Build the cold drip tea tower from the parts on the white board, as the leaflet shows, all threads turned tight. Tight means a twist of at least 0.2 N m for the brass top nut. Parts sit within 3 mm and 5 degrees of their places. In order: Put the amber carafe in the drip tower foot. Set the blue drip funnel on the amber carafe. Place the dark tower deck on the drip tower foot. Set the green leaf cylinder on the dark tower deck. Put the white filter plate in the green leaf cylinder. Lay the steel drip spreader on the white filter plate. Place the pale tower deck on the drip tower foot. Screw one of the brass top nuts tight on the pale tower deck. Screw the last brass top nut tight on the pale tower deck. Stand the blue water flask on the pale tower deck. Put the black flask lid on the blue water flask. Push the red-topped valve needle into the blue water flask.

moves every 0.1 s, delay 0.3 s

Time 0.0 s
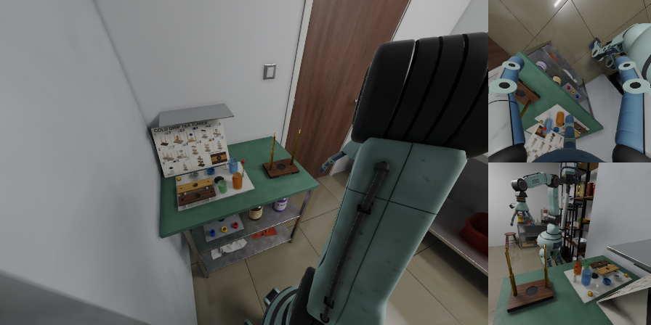C540 R591604354500600499424499435142t500418647i571541647m429541647e541514289

hold
R500497500
R499489501e500490500
R499481501e501479500
R498476502501500500500e502473499
R498477502e502474499
R500480500e503476500
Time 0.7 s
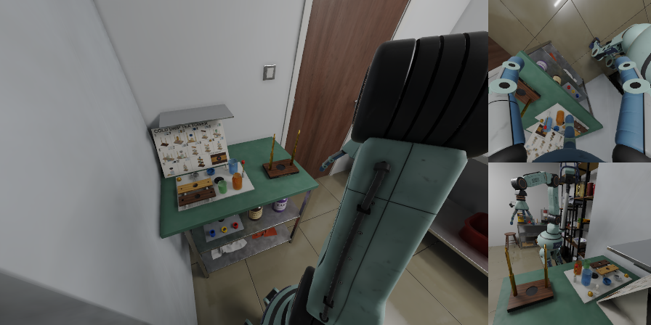C540 R591603354500600499424500435142t500418647i571541647m429541647e540514290

R502486498499500500500e505478502
R502495498
hold
hold
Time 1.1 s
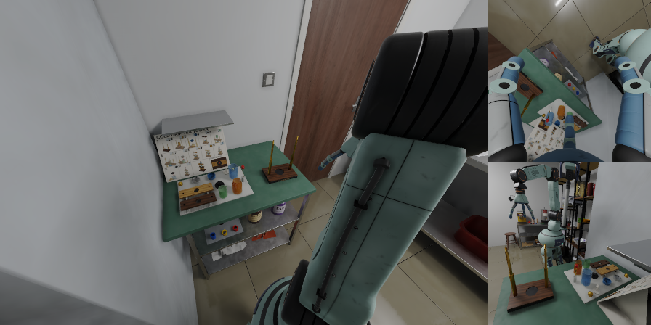C540 R590604355500600500424499435142t500418647i571541647m429541647e541513290

hold
hold
B501500499
B505499492
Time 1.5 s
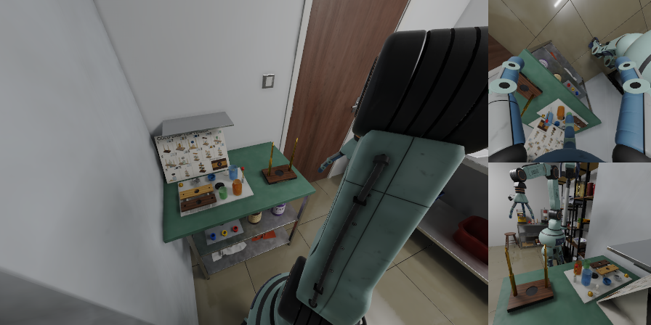C540 R590605355500600499424499435142t500418647i571541647m429541647e541513291

B513497479
B522494463
B530491449
B536489439
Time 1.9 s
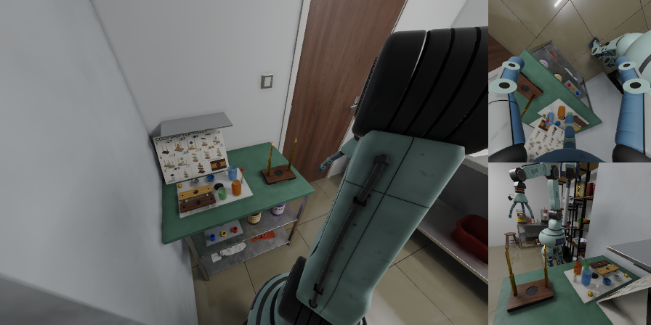C540 R590605355500600499424499435142t500418647i571541647m429541647e541513291

B539488433
R501500500 B541487429
B541487430
B538488435
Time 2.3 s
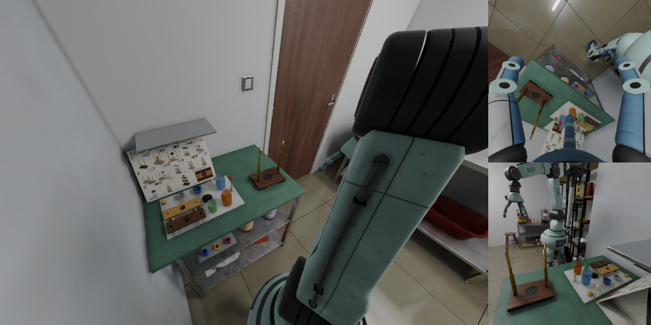C540 R590605355500600499424499435142t500418647i571541647m429541647e542513290

B534489443
B527492454
B519495467
B510497483
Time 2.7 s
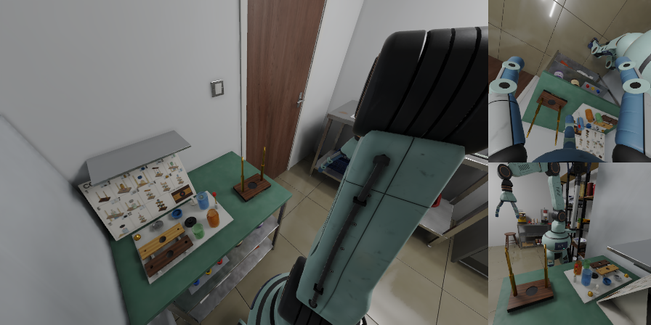C540 R591605354500600499424499435142t500418647i571541647m429541647e542513289

hold
hold
hold
hold
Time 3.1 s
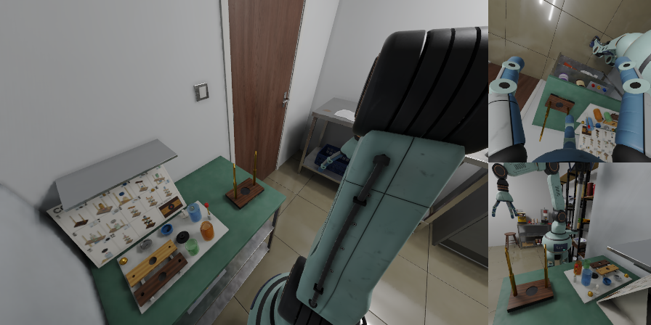C540 R591605354500600499424499435142t500418647i571541647m429541647e542513290

hold
hold
hold
hold
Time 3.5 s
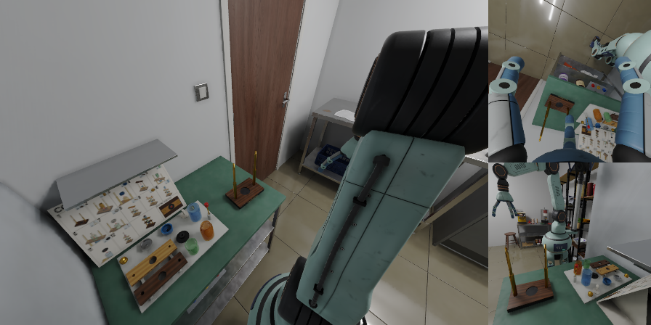C540 R591605354500600499424499435142t500418647i571541647m429541647e542513290

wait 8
R490504499500501500500t500505500i495497500m505497500
R477509498500502500500t500512500i490494500m510494500
R465514498500503500500t500511500i490494500m510494500
R457517497500504500500t500509499i491495499m509495499
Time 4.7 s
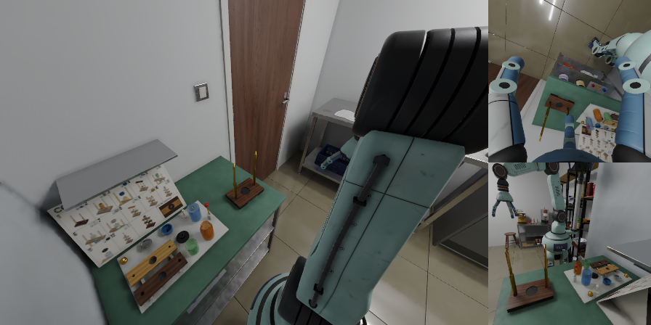C540 R590605354500600499424499436142t500418647i571541647m430541647e541513289

R452519496500504500500t500506500i491495500m509495500
R451520496500504501500t500505500i490495500m510495500
R451520497501504501500t500506500i490494500m510494500
R450520497501504501500t500507500i490494500m510494500
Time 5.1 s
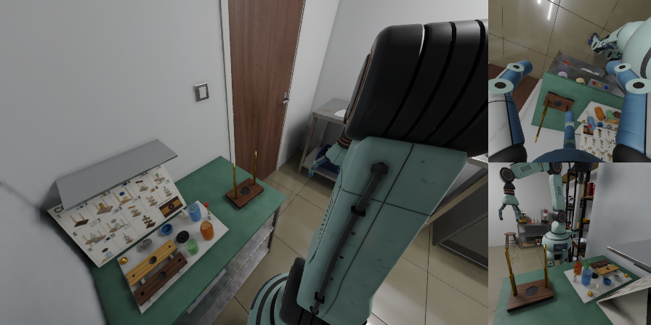C540 R574612353500600499420500439118t500432647i557533647m443533647e535511285

R449520496500504501500t500508500i490494500m510494500
R451520496500504501500t500508500i490494500m510494500
R450521496500505501500t500508500i496498500m504498500
R451520496500505501500t500509500i496498500m504498500
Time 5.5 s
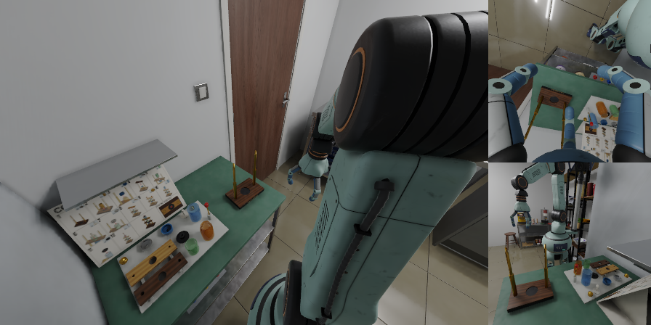C540 R552620352500600500417500444094t500440647i545526647m455526647e531511283

R450520496500504501500t500509500
R450520497500504501500t500502500i495497499m505497499
R450521497500504501500t500513498i481489495m519489495
R450521497500504501500t500505499i495497499m505497499
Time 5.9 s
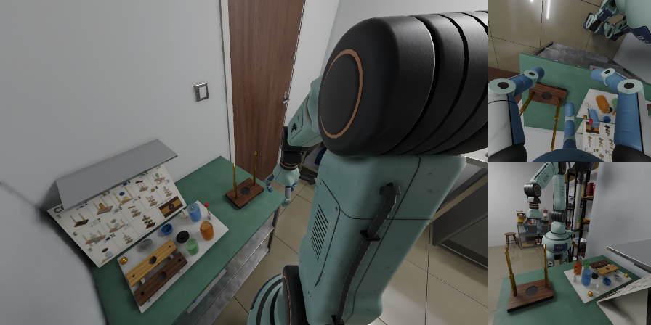C540 R531629351501600500413501450076t500451647i538522647m462522647e528511285

R450521496500505501500t500502500i505503501m495503501
R450520496500505502500t500497501
R450520497500504502500
R449520497500504501500
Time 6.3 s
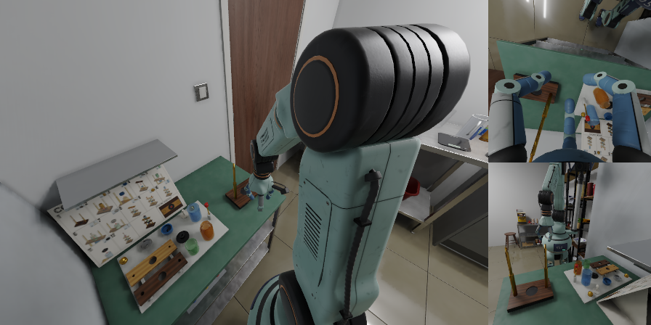C540 R509638349501600499410501455054t500460646i528516645m472516645e522514292

R449521496500504501500
R450521497500504501500
R450520497500504501500
R450520497500504501500
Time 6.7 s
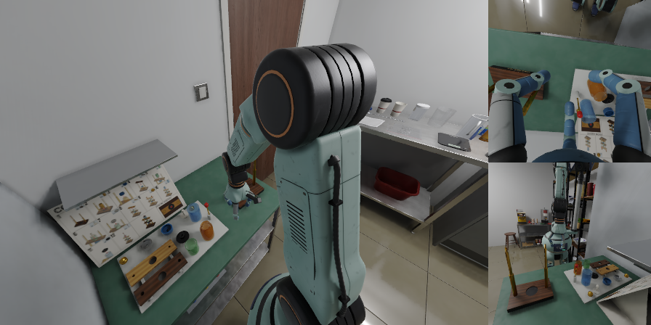C540 R487647348501600500408501461068t500458647i536521646m464521646e511518300

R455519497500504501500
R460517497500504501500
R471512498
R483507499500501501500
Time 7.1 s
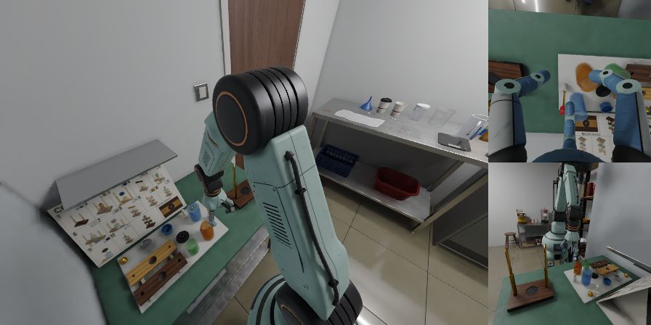C540 R466656347501600500406501467068t500458647i536521646m464521646e498526306

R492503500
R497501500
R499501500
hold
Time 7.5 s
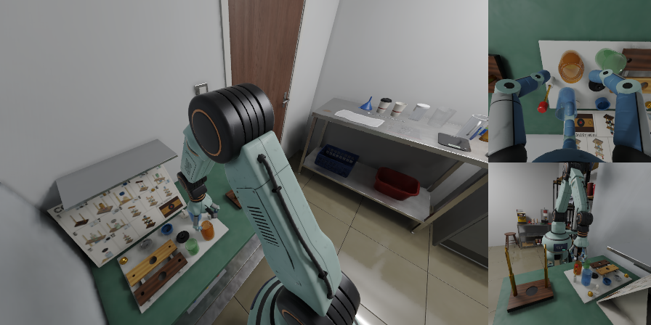C540 R455661346501600500405500470068t500458647i536521646m464521646e492530308

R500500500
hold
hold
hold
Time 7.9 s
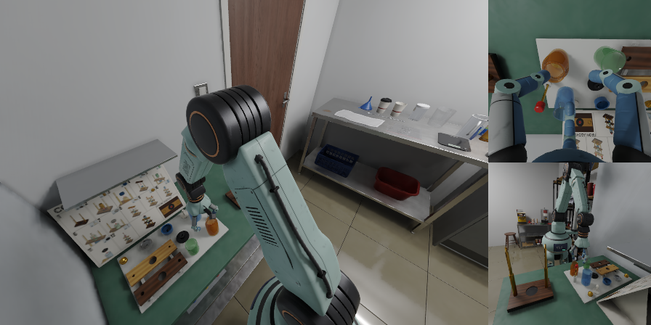C540 R455661346500600500405500470068t500458647i536521646m464521646e492530308

R505498503500501500500
R511495506
R516496508
R516499508
R510502506
R504504503
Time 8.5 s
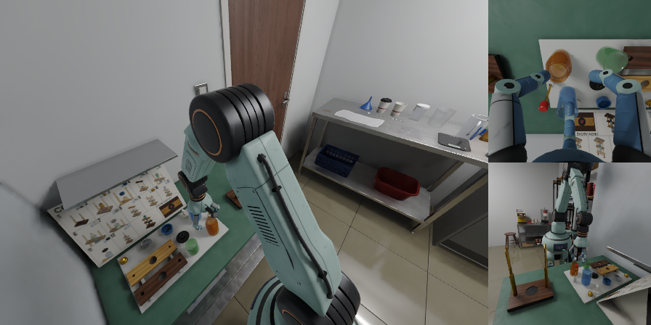C540 R458660348500600500404500471068t500458647i536521646m464521646e495529309

R502504501
hold
hold
R500501500
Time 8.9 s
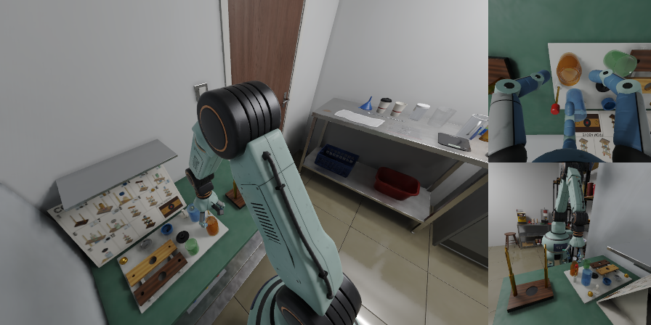C540 R462661349500600500404500471068t500458647i536521646m464521646e496529310

hold
hold
hold
R500508500
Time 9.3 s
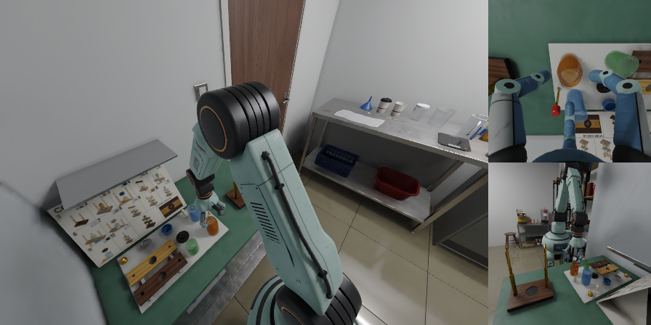C540 R462661350500600500404500471068t500458647i536521646m464521646e495529310

R500517500
R500524500
R500526500
R500527500
R500525500
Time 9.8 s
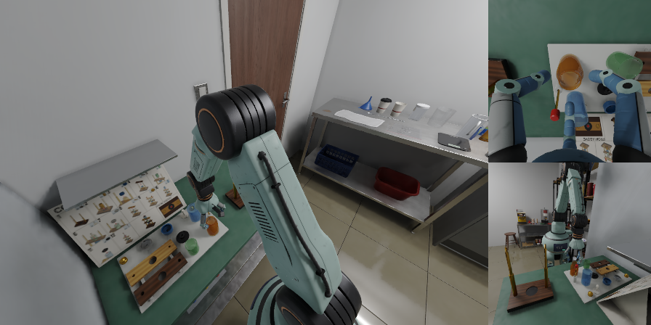C540 R462666350500600500404500471068t500458647i536521646m464521646e493532313

R500519500
R500511500
R500506500
R500504500
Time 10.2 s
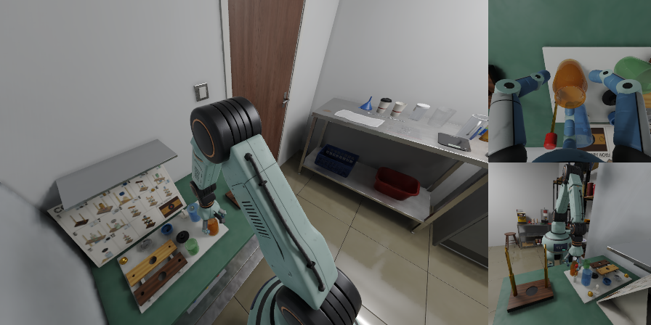C540 R462677349500600499404500471068t500458647i536521646m464521646e488539318

hold
hold
hold
Rt500505500i496497500m504497500
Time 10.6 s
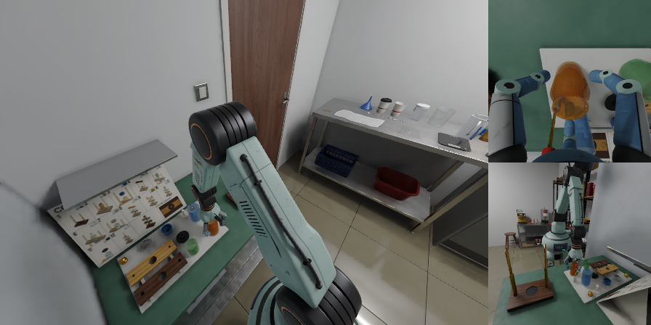C540 R462680349500600500404500471068t500458647i536521646m464521646e488540319

hold
Rt500505500i496498500m504498500
Rt500505500i496498500m504498500
Rt500505500i496498500m504498500
Rt500505500i496498500m504498500
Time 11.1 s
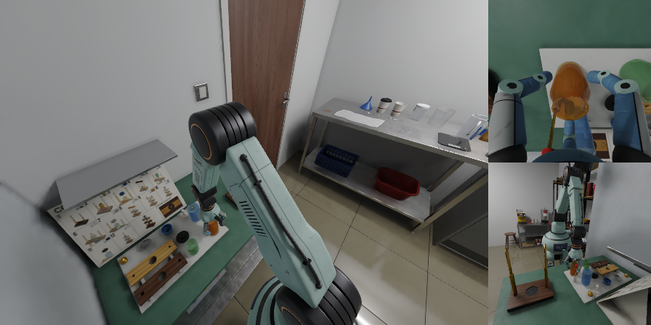C540 R462680349500600500404500471060t500462647i533519647m467519647e488540319

Rt500503499i496498499m504498499
Rt500509497i488493496m512493496
Rt500515495i481488493m519488493
Rt500517494i479488491m521487491
R500493500i480488492
R500482500m520488492
R500469500
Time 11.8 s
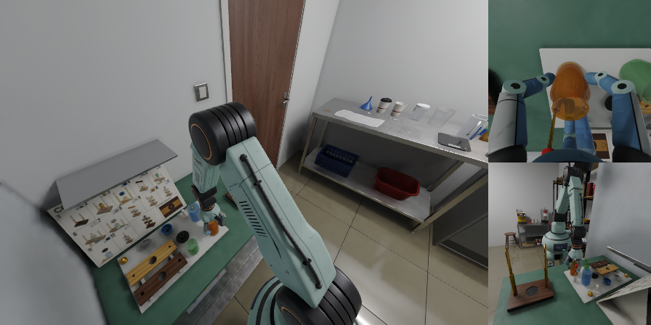C540 R462680349500600500404500471052t500467646i529517646m470517646e488540319

R501458500
R506453503
R513455508500500500500
R523466515500501500500
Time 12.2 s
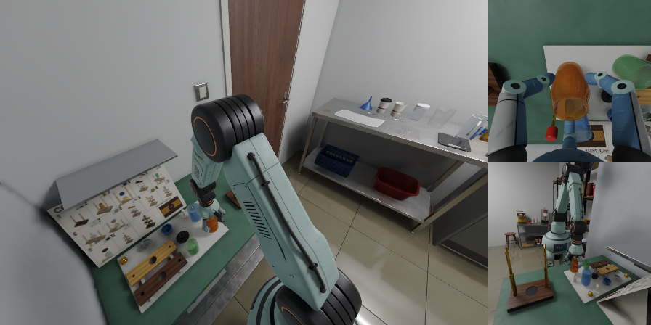C540 R462667350500600500404500471052t500467646i529517646m470517646e493532313

R534481522
R540496526500501500500
R542507528500502500500
R543513528500502499500
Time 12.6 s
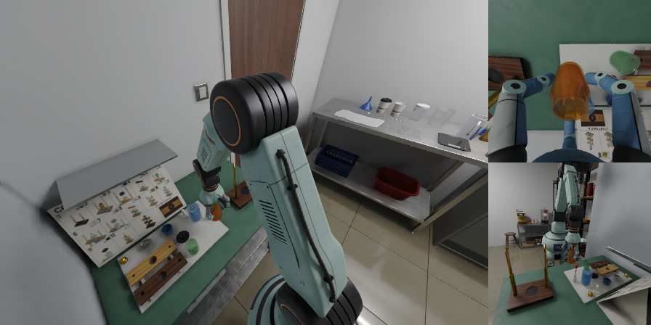C540 R472653356500600500404500472052t500467646i529517646m470517646e503525309

R544515529501502499500
R544515529
R544514528501502499500
R543514528
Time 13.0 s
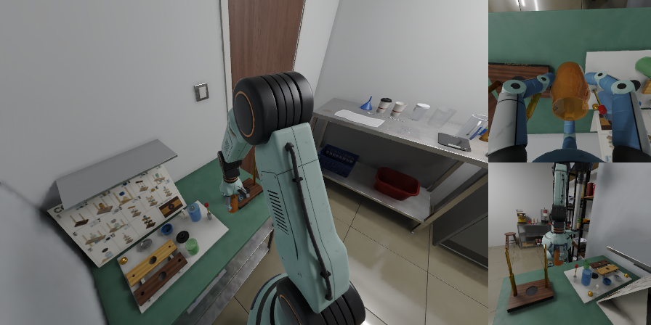C540 R491657367499600500403499474052t500467646i529517646m470517646e510527316

R543515529500502500500
R535513531
R522511534501501499500
R503508537501501499500
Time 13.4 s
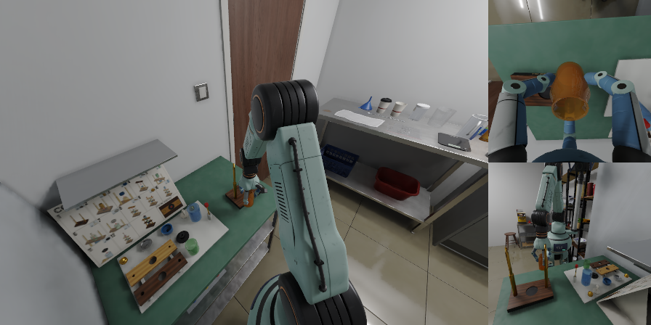C540 R510664380499600500403499477052t500467646i529517646m470517646e518533327

R484504539
R472502538
R470503535
R476505526
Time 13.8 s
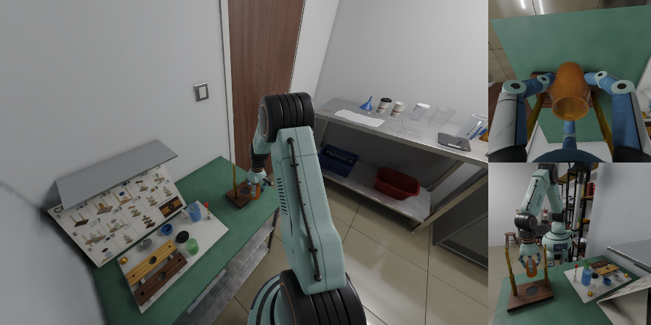C540 R512667395500600500402500478052t500467646i529517646m470517646e519542336

R486507515
R494507506
R498505502
R499502501
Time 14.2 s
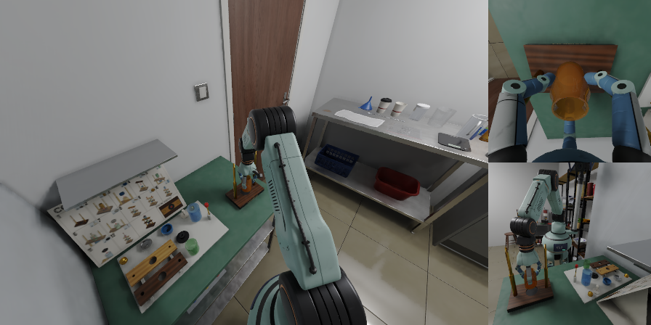C540 R503670407500600500402500478052t500467646i529517646m470517646e515551342

hold
hold
hold
hold
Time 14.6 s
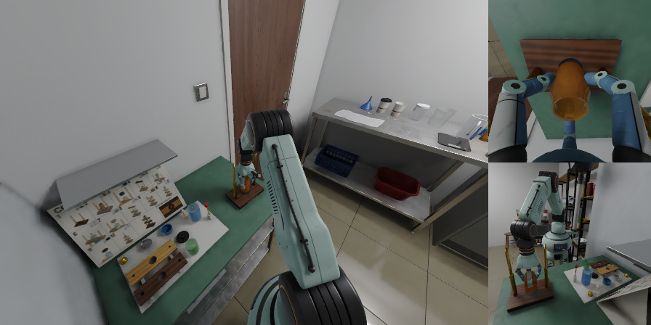C540 R502671408500600500402500478052t500467646i529517646m470517646e514552343

hold
R499501500
R499503499
R500505499
R500506500
R500507500
R500507500
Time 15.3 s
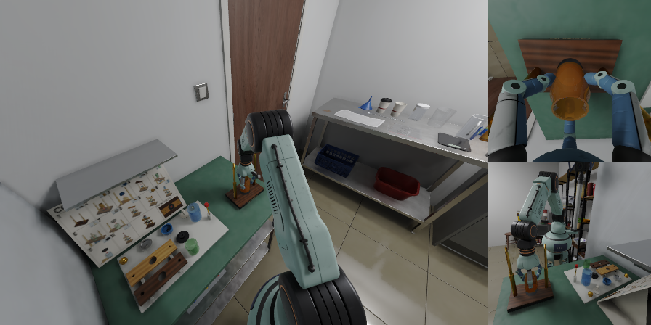C540 R502672408500600500402500478052t500467646i529517646m470517646e514553343

R500507500
R500507500
R500506500
R500505500
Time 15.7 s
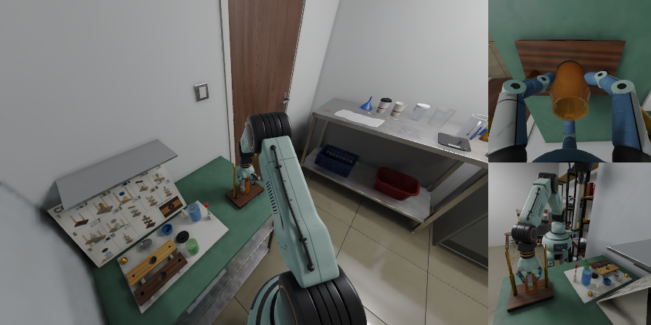C540 R502675408500600500402500478052t500467646i529517646m470517646e514555344

hold
hold
Rt500512497i485492495m515490495
Rt500504499i495497499m505496499
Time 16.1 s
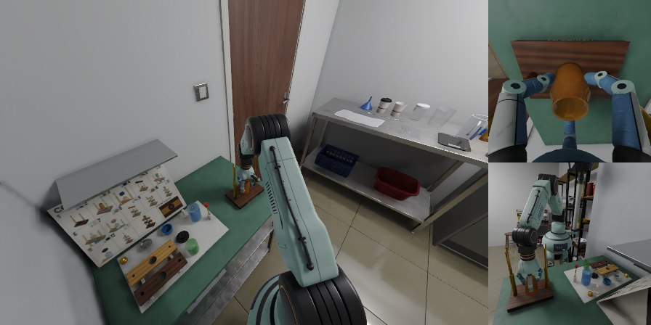C540 R502678408500600500402500478052t500467646i529517646m470517646e514556345

R500499500t500499500i501500500m499501500
Rt500497500i503501500m498502500
R500500500t500496500i504502500m496503500
Rt500493500i506503500m495503500
R500499500t500495500i504502500m497502500
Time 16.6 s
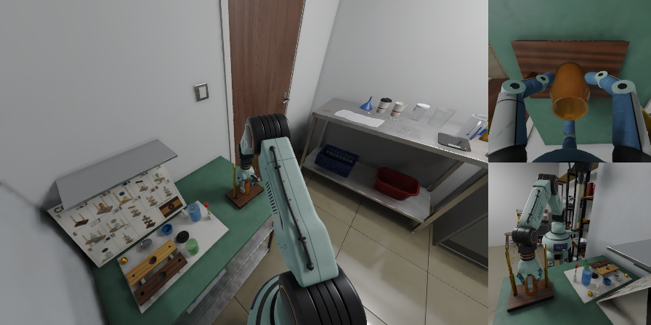C540 R502677408500600500402500478056t500465647i531518646m468518647e514556345

R500490500
R500478500
R500464499
R500454500
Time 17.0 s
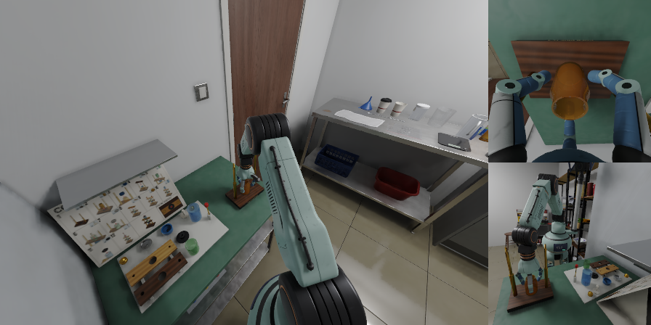C540 R502676408500600500402500478066t500459647i536520646m465521647e514555344

R500448500
R500447500
R500446500
R500446500
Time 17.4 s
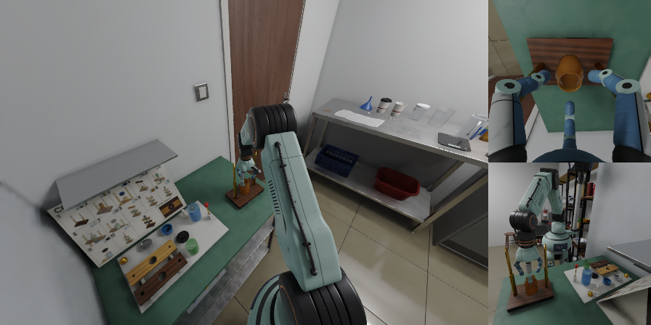C540 R502657408500600501402500478067t500459647i536520646m465521647e515545338

R500446499
R498447498
R490450494
R480455488
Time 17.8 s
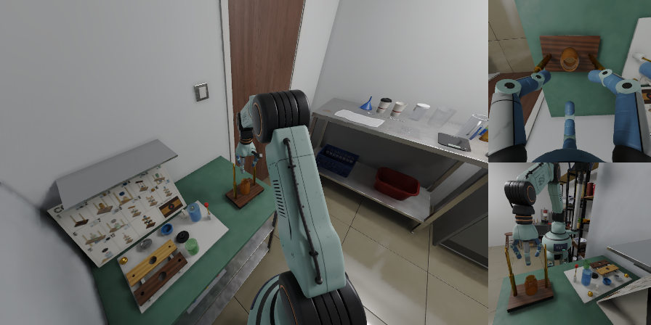C540 R502633408500600501402500479067t500459647i536520646m465521647e517535329

R470466480
R462478475
R457490472
R455500471
